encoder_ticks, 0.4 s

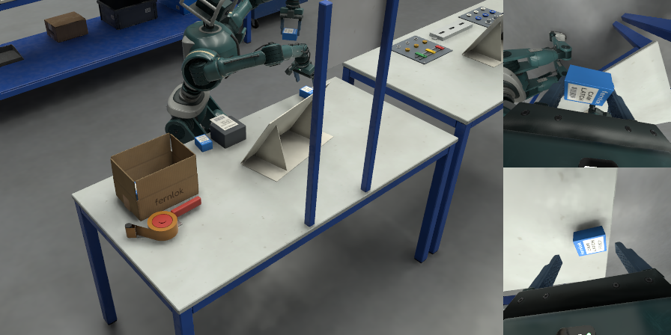R joints 107 -6 -114 79 107 -52 22, 457 152 90, 16 28 -95, -85 52 1, 100. L joints 126 83 -99 112 118 -105 -55, 340 355 253, 0 -25 -97, 100 -1 0, 72. Torso joints 308. Base. Camera 722 -2350 1468, -17 78 -60, 98 21 -1
3270,1978,750,2949,3262,1460,2302,100,3481,2997,921,3326,3387,855,1425,72,308,0,0,2048

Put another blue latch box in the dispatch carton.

3199,1920,710,2871,3242,1502,2262,100,3482,2996,921,3325,3388,853,1425,60,307,0,0,2048
